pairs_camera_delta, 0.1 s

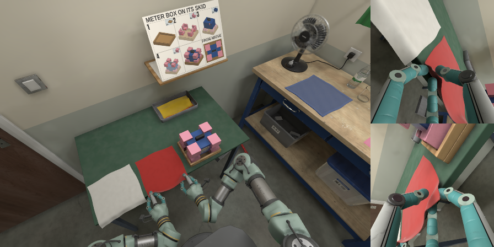R -1 305 985, -47 -46 75, 17 79 59, 16, tips 0 -16 147, 14 8 147, -14 8 147. L -176 383 930, -47 -45 76, -18 -79 -58, 16, tips 0 15 147, 14 -8 146, -15 -8 146. Base. Camera 993, 0 -59 -81

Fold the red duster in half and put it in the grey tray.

R: grip=-9 thumb thumb_x=+0 thumb_y=+5 thumb_z=+0 index index_x=-5 index_y=-3 index_z=+0 middle middle_x=+5 middle_y=-3 middle_z=+0 | L: position x=-1 y=+0 z=+1 grip=-8 thumb thumb_x=+0 thumb_y=-5 thumb_z=+0 index index_x=-4 index_y=+2 index_z=+0 middle middle_x=+4 middle_y=+2 middle_z=+0 | base forward=+0 left=+0 turn_left=+0.0
